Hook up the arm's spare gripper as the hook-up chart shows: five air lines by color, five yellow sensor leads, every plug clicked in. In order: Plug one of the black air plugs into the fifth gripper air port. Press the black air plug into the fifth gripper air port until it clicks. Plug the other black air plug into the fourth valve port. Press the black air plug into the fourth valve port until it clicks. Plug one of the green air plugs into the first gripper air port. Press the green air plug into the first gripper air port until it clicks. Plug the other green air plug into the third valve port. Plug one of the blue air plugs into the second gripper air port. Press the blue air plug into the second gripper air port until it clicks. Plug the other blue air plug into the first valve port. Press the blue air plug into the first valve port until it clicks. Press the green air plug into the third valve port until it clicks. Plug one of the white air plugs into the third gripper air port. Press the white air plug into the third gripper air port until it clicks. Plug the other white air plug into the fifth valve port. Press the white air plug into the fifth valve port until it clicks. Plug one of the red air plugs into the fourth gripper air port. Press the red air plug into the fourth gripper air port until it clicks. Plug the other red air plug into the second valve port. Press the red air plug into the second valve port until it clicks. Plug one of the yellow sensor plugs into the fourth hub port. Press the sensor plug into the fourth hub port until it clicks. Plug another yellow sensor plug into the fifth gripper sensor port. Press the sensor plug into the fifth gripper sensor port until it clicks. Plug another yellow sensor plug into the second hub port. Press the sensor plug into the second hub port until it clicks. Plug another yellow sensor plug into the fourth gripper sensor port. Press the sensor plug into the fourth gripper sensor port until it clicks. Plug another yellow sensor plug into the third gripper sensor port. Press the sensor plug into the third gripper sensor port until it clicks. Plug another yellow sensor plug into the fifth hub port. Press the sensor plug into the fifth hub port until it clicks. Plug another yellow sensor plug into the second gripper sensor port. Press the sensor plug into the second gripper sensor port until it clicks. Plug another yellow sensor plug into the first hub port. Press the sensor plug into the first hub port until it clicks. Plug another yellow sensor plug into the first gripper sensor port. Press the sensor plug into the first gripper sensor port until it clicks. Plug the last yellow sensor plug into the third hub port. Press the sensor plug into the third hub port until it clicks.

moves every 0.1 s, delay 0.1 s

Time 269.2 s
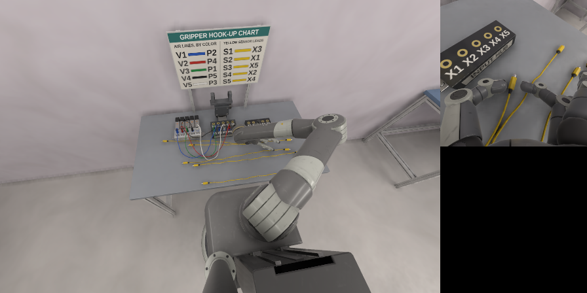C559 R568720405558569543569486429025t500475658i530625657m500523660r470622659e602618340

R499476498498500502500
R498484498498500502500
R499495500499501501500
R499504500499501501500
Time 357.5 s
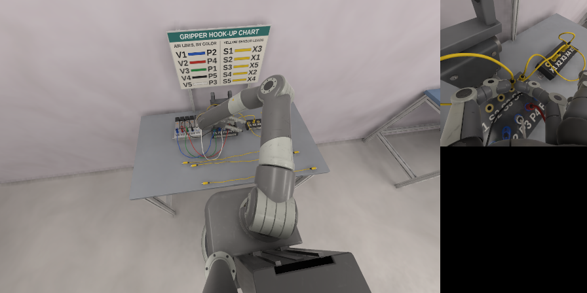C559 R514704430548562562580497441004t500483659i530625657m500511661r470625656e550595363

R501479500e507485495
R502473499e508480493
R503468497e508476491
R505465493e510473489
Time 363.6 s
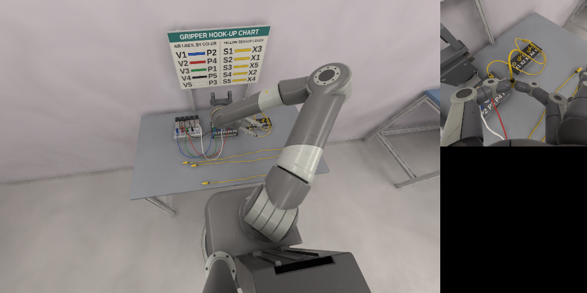C559 R531681407543570557578503437004t500483659i530625657m500511661r470625656e577576347

R476516531504498496500e472525522
R480518527504498497500e475525518
R483522523504498498500e480526515
R488524517502499498500e485526512
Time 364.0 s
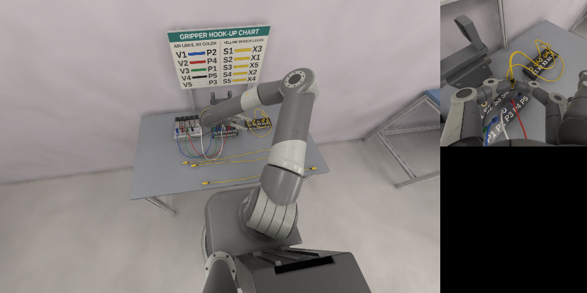C559 R519688423547563563579502439004t500483659i530625657m500511661r470625656e563586357

R492526512501499499500e487526510
R495526508e492523507
R496523506e495520505
R498518504
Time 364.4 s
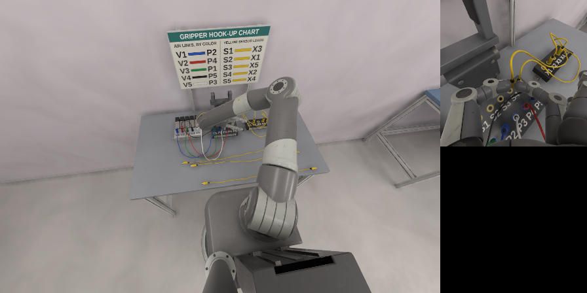C559 R514700429547560564580501440004t500483659i530625657m500511661r470625656e557598362

R499512502
R499505500
R499502500
R500501500
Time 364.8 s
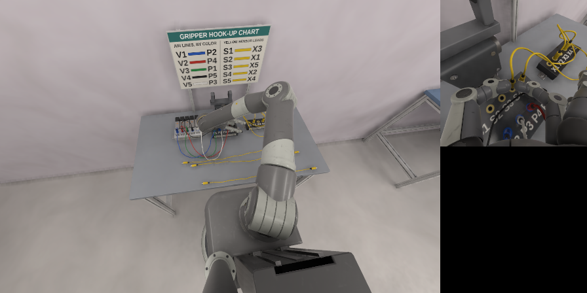C559 R514705430547560565580502440004t500483659i530625657m500511661r470625656e555602363

hold
hold
hold
R500502500
R500504500
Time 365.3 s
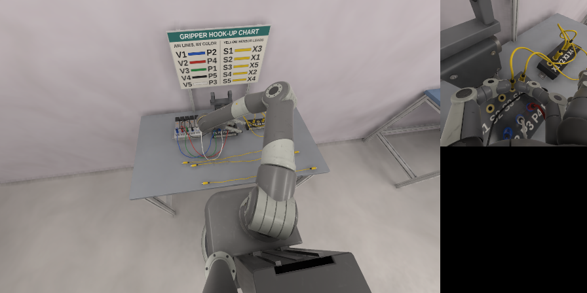C559 R514705430547560565580502440004t500483659i530625657m500511661r470625656e555602363

R500506500501500500500
R501508500
R501508500
R500507500
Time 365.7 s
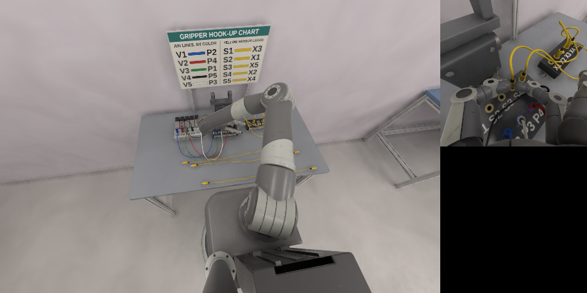C559 R514708430547560565580502440004t500483659i530625657m500511661r470625656e554604363

R500507500
R501507500
hold
hold
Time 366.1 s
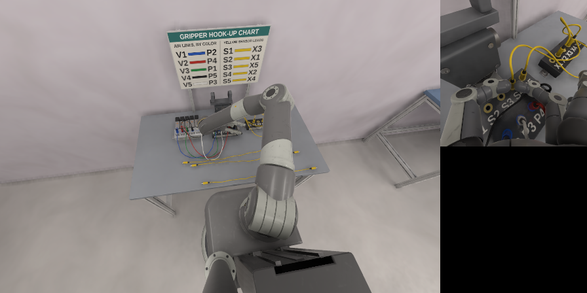C559 R514710431547559565580502440005t500483659i530625657m500511661r470625656e554605364

R501502500t500500498m500504499e502504500
R501500500499500500500t500494499m500511498e502503500
R501499501498500500500t500492499m500513498
R501498503496500502500t500493499m500512499
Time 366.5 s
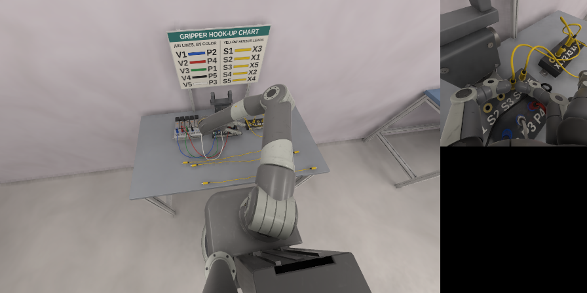C559 R514710430547560565580501440007t500483658i530625657m500513660r470625656e554605363

R503498504492500503500t500498500
R504498504489500504500m500505501
R503497504491500504500m500502501
R501497503494500503500m500501502
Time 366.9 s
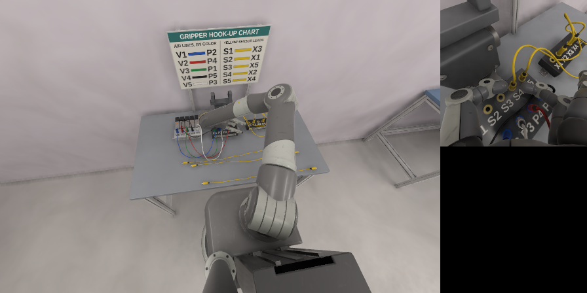C559 R515709431545569557580498440023t500477658i530625657m500524658r470625656e558604362

Rm500500502
R501499501499500500500m500499502
Rm500498501
Rm500498500
